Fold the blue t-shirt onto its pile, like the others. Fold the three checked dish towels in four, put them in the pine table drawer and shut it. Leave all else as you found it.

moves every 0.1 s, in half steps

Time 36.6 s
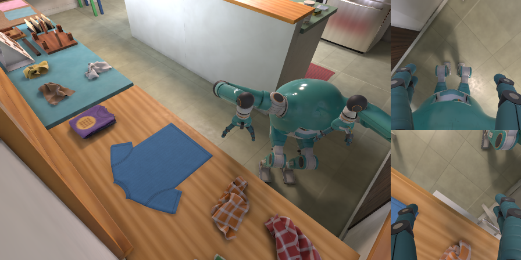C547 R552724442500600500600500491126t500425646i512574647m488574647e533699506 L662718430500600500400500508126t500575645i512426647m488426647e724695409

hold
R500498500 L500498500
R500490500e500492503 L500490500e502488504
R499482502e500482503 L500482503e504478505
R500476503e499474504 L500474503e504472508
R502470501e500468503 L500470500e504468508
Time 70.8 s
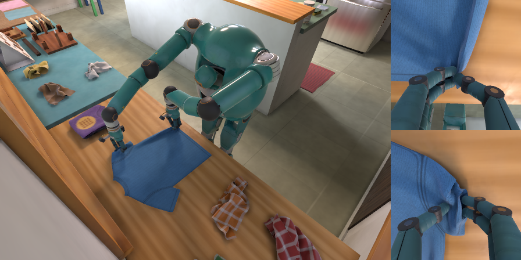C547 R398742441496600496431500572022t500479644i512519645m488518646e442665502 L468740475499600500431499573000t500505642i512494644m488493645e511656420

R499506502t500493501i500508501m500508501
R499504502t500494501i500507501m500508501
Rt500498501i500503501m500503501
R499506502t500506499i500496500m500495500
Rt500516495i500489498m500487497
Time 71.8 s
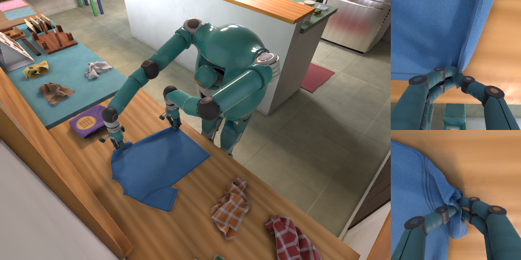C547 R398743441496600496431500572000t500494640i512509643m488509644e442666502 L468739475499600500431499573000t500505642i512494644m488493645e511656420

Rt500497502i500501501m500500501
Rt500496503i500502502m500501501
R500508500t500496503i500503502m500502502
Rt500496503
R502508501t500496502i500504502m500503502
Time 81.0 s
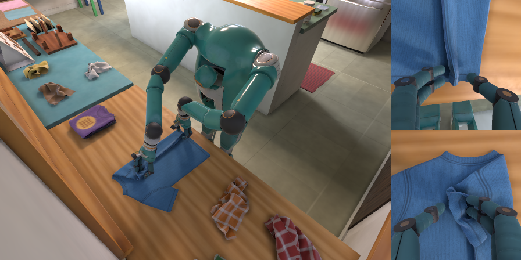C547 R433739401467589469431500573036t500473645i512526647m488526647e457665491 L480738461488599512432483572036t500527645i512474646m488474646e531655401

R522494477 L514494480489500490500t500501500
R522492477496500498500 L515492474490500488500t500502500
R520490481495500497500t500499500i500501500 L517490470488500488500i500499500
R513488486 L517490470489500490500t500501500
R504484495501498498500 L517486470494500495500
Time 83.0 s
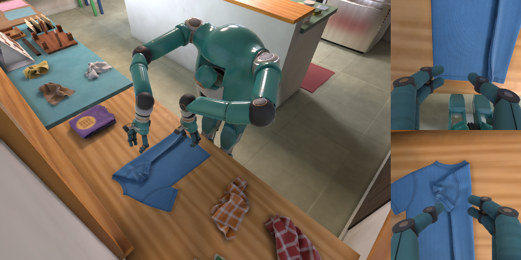C547 R430709416472593474431500573040t500471646i512528647m488528647e435649505 L491714429500600500431499573040t500529645i512472646m488472646e551634391

R486536487497500501500t500503500i500497500m500496500 L503496466i500499500
R484544483t500506499i500496499m500495499 L505496458
R484542483t500513496i500489497m500489497 L504494455t500501500m500499500
R486538484498500504500t500501500i500499500m500499500 L503494457498500499500
R486536484t500507498i500494499m500494499 L501496456i500499500
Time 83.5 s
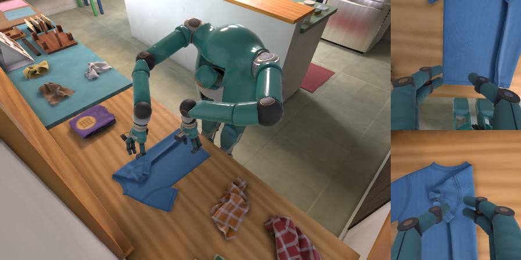C547 R426719412471592473431500573020t500482643i512520645m488518645e439655501 L492713418500600500431500573041t500530645i512471646m488471646e557632390

R486536487496500503500t500498502i500501502m500501502 L501496456
R490534488t500502500i500499500m500498500 L500496455t500501500m500499500
R492530489496500503500t500511497i500492498m500491498 L500496455
R493528488496500503500t500502501i500497500m500496500 L500496455i500499500
R494528490496500503500t500500502i500498501 L500498455
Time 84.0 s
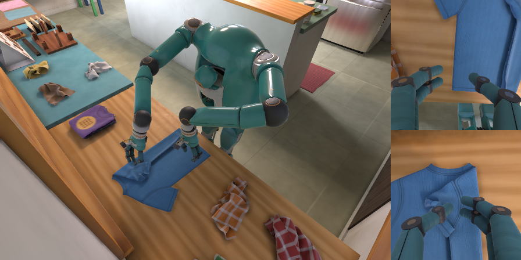C547 R423728409469591471431500573009t500488643i512515645m488513645e443660499 L492712406500600500431500573043t500531645i512471646m488470646e561632389

R497526492t500499503i500499502m500499502 L498498454t500501500m500499500
R498524495498500504500i500497501 L496498454
R500522496i500496500 L496498454
R502520496497500501500t500506498i500496499m500496499 L497500452
R504518495497500501500t500501500i500498500m500499500 L494500448
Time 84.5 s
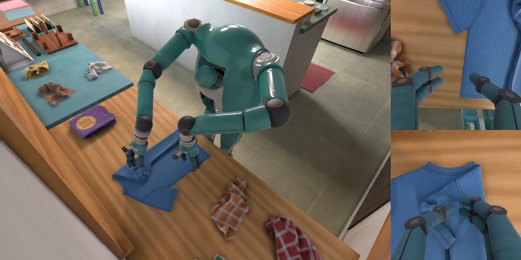C547 R423735407468589469431500573007t500488645i512513646m488512647e446663497 L491711393500600500431500573044t500531645i512470646m488470646e563633389

R505518494499500502500t500499500 L493500445
R509518491499500502500m500501500 L493502445
R512514490m500501500 L492502454
R510508489 L492500462
R510504489 L492498471
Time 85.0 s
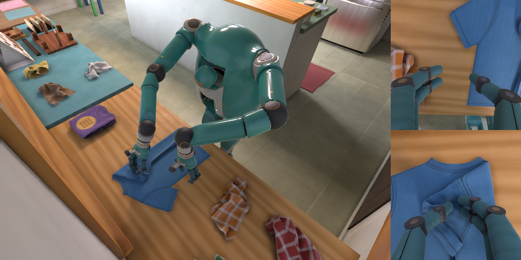C547 R425739405467589468431500573008t500487645i512512646m488512647e451666495 L489711380500600500431500573044t500532645i512470646m488470646e561635389

R512502488498500499500 L495500478
R518502486 L495502482
R519502485498498499500 L496502485
R521500484498498499500 L495500487
R523500485498500499500 L497500487498500499500
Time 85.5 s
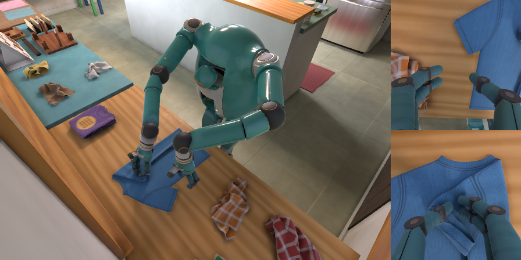C547 R429739401468589467431501572008t500487645i512512646m488512647e456666492 L488712375500600500431500573044t500532645i512470646m488470646e559636389

R523500485498500499500 L497502487e492494503
R525502486498500499500 L497504487
R526502484498500499500 L498502490
R525502486498500499500 L497504492
R527500486 L497502492
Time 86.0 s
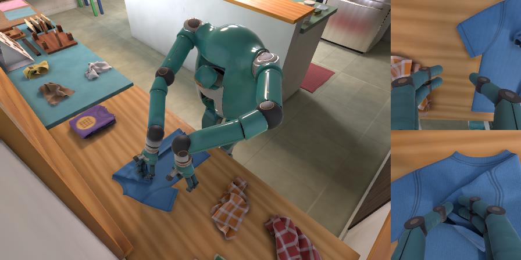C547 R436739397469588465431503572008t500487645i512512646m488512647e462667488 L488712372501600500431501573044t500532645i512470646m488470646e557636390

R526500488499500497500 L497502492
R527500491 L497502492
R521500493498498499500 L497504492
R521500494498498499500 L495504493
R519500498498500499500 L495504493
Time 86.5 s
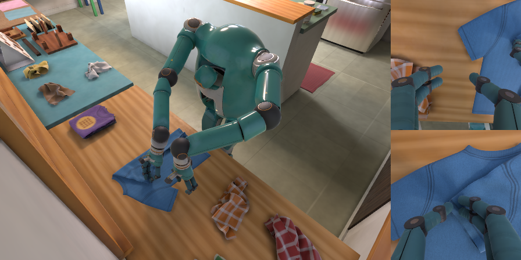C547 R443739394470588464430505571008t500487645i512512646m488512647e465667487 L487713370501600500431501573044t500532645i512470646m488470646e556637390

R517500502498500499500 L495504493
R514500507499500497500t500499500i500502500m500502500 L493504492
R513492511502500496500 L492504494
R510482516505500494500t500497500i500503500m500503500 L492504494
R512466521506498492500 L493504492
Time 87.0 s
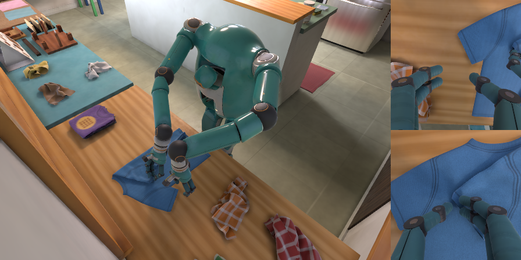C547 R447738397473590465430507571011t500485645i512514646m488514647e460666489 L485714368501600500431501573044t500532645i512470646m488470646e553638390

R511452528505498494500t500497500i500503500m500503500 L493506492
R511440532507500495500 L491506491
R514434536508500493500t500497500i500503500m500503500 L490506493
R514430540508500493500 L492506494
R509434540506500492500 L493506492
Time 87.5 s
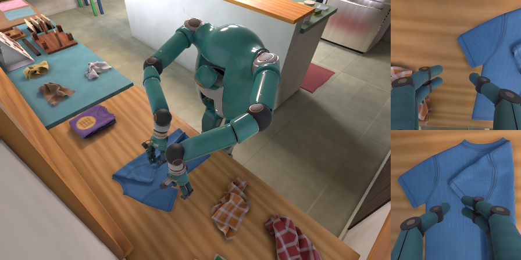C547 R451722406478593470430507571019t500481646i512517646m488517647e447656495 L482716366501600500431501573044t500532645i512470646m488470646e550640391

R506458525504500495500
L498502499
hold
hold
hold
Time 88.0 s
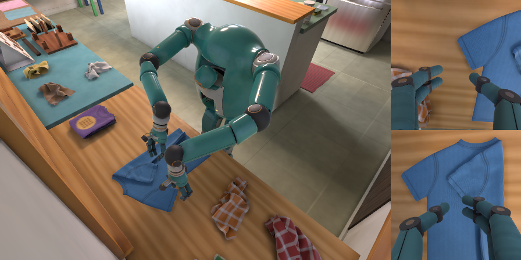C547 R451716409480594472431507572020t500481646i512518647m488518647e444653497 L482717365501600500431501573044t500532645i512470646m488470646e549641392

hold
R539500517504500495500t500499500i500501500m500501500 L490508502
R578502532510500494500t500498500i500502500m500502500 L479516506499500502500t500499500i500501500m500501500
R589504537512500493500e512510493 L474520507
R585506535512500493500t500498500i500503500m500502500 L476518504
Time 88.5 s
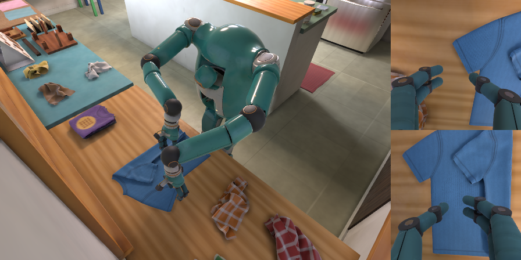C547 R467717415484596478431505572024t500479646i512520647m488520647e445654496 L478720367500600500431500573043t500531645i512471646m488470646e545643393

R577510533511500492500i500502500m500502500 L478518505
R576512531511500492500t500498500i500502500m500502500 L479518507
R569512527512500493500m500502500 L479518506499500502500t500499500m500501500
R565512525512500493500t500498500i500502500m500502500 L480520504m500501500
R559514525512500493500t500498500 L482520505t500496499i500503499m500503499
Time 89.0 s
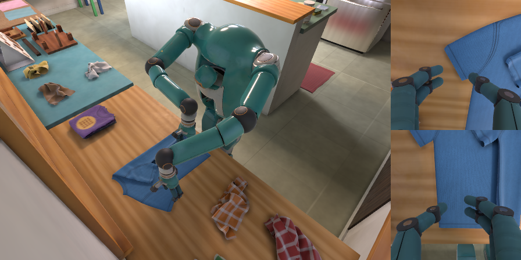C547 R486720423491599488431502572029t500477646i512522647m488522647e450657492 L472725368499600499431500573042t500530645i512471646m488471646e539647396

R554516522512500493500t500498500i500503500m500502500 L483520503t500499500i500500501m500500501
R545516518511500492500t500498500i500502500 L483518503499500502500t500496499i500503500m500503500
R539518515511500492500 L485518504t500501500i500500501m500500501
R536518513507500495500 L486518502
R532522511504500495500 L486520502t500502501i500499500m500499500
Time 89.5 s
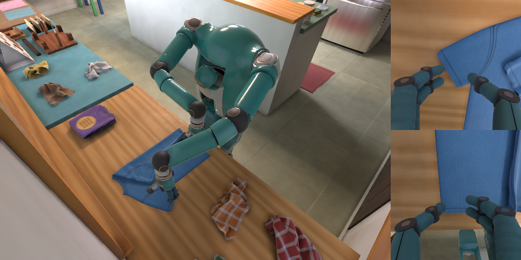C547 R498725428497600497431500573033t500474646i512524647m488524647e456660490 L468730369499600499431500573039t500529645i512472647m488472647e534651399

R530526512 L487520503
R526528511504500497500 L487520503
R524530510 L490520502
R522534506502500496500 L490520502
R515536505 L491520500497500501500
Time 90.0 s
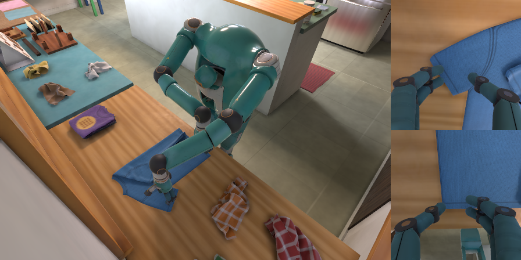C547 R504733430499600499431500573033t500474646i512524647m488524647e460665489 L465735369499600499431500573040t500529646i512472647m488472647e529655402

R510536503501500498500 L490520502
R506522501 L496512500
hold
hold
L500500500
R499502502 L500502500
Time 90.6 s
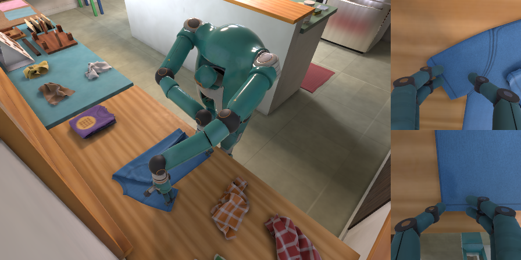C547 R506738431500600499431501573033t500474646i512524647m488524647e461668489 L464738369498600498431500573040t500529646i512472647m488472647e528657404

R499508502 L503508499501500498500
R498514499502500501500 L505514498504500497500
R498518499 L508518497
R500516500 L508518497501500498500
R500510500 L505510498501500498500
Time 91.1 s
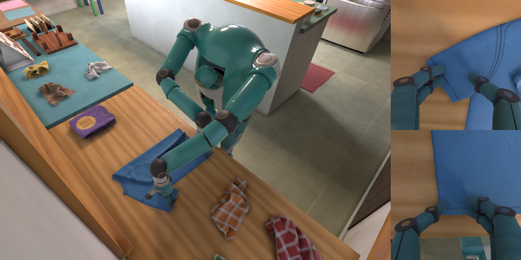C547 R505741431500600500431500573033t500474646i512524647m488524647e462669489 L466741369500600500431500572040t500529646i512472647m488472647e526660406

hold
hold
hold
hold
R500502500 L500504500
R500504500 L500506500
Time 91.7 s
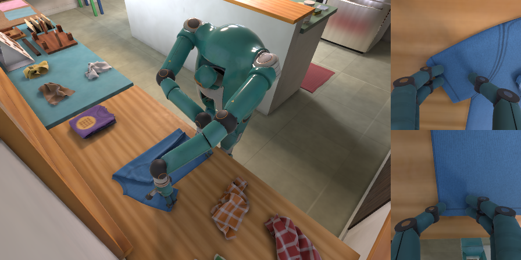C547 R505742431500600500431500573033t500474646i512524647m488524647e462670489 L466742369500600500431500573040t500529646i512472647m488472647e526660406

R500506500 L500506500
R500506500 L498504499
R500506500 L500506500
R500506500t500501500i500499500m500499500 L500506500t500499500i500501500m500501500
R499506502t500505499i500496499m500496499 L499506502t500492498i500506499m500506499
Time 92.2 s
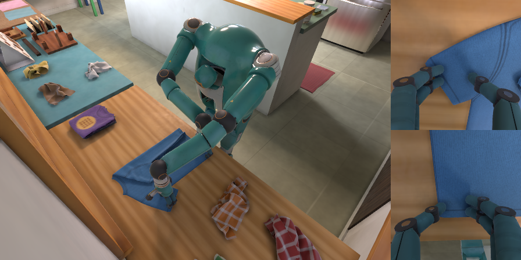C547 R505743431500600500431500573033t500474646i512524646m488524647e463670489 L466743369500600500431500573040t500529646i512472647m488472647e525661407

Rt500511497i500492498m500491498 Lt500484495i500512497m500512497
R498504504t500519493i500486496m500485496 L496506503t500475490i500519494m500519494
Rt500524489i500481493m500481493 L496504503t500474489i500521493m500521493
R496502503t500516493i500486496m500486495 L496502505t500485494i500514496m500514496
Rt500506498i500493498m500493498 L496500503t500496500i500506499m500506499
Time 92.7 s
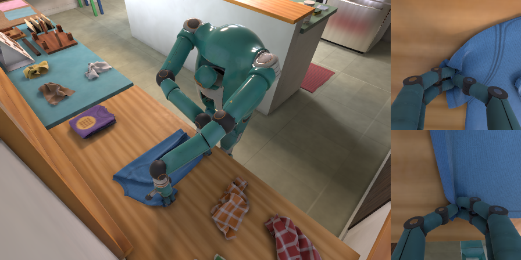C547 R505744431500600500431500572000t500495638i512509642m488508642e462671490 L465744369500600501431500573000t500504637i512491641m488491641e524662408

R496502503t500500501i500498501m500498500 L496502503t500502503i500501501m500501501
R496504503t500493505i500504503m500504503 L496504503t500509506i500495503m500495503
R496506503t500489506i500508504m500508504 L498506504t500515507i500491504m500490504
R496506503t500491504i500506503m500506503 L498506504i500492504m500491504
Rt500493503i500507503m500507503 L498508504t500511504i500492504m500492504
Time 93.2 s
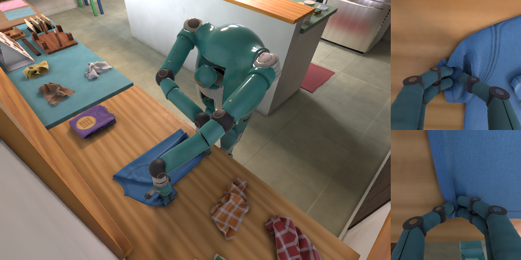C547 R504743432500600500431500572007t500487644i512511644m488511644e461671491 L464743370500600500431500573010t500514643i512486645m488486644e523662409

R496508503t500496502m500505502 L498510504t500504503i500497503m500497503
R494506504t500503499i500500501m500499500 L498510504t500495499i500503500m500502500
Rt500511496i500493498m500493498 L498510504t500484494i500511496m500511497
R495506502t500521490i500486494m500486494 L498508504t500475487i500519491m500519492
R496504503t500523487i500483492m500483492 L496504503t500478488i500518492m500518492
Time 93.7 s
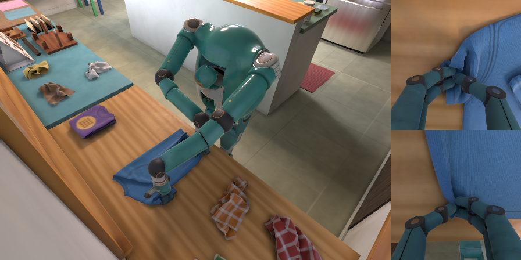C547 R503744433500600500431500573000t500494641i512507643m488507643e460671491 L463744371500600500431500573000t500505641i512492643m488493643e523662409

R496502503i500485493m500484493 L496500503i500515494m500514494
Rt500519489 L496500503t500483490
R496502503i500485493 L496502503t500482490i500516493m500514494
R496504503 L498504504t500481489i500517492m500514493
R496504503t500520488i500484493m500484493 L497506505m500515493
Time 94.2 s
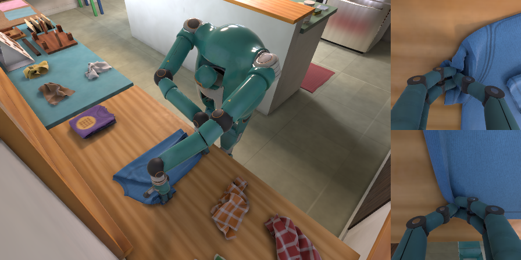C547 R503744433500600500431500572000t500494642i512506643m488506643e459671491 L463744372500600500431500573000t500504641i512492644m488494643e522662409

R496506503 Lt500481488
L498506504
Rm500484492 Li500518492
Rt500521488 L499508502
Ri500484492
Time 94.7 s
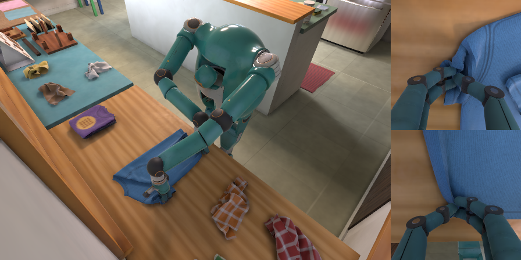C547 R503744434500600500431500572000t500494642i512506644m488505644e459671492 L462744372500600500431500573000t500504641i512493644m488495643e522662410

hold
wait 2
R496500503501500498500 L499500502
R496494505499502497500 L498494504499500502500
R496490505497502496500t500521487 L498488504496500503500
R498486504495500496500i500483492 L501482503t500480488m500515492
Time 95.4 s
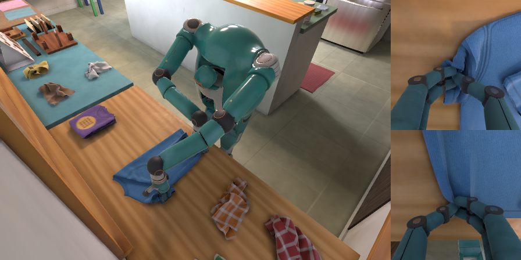C547 R502742434502600499432502573000t500494642i512506644m488505644e456671493 L462742373499600499431500573000t500504641i512493644m488495644e524660407

R498488504 L500480504499500502500
R496490505497500496500 L497480505498500504500
R496490505494500495500 L495478506496500503500i500518491
R496490505493500492500 L493476510493500501500m500516492
R495490506493500492500 L491472513491500500500
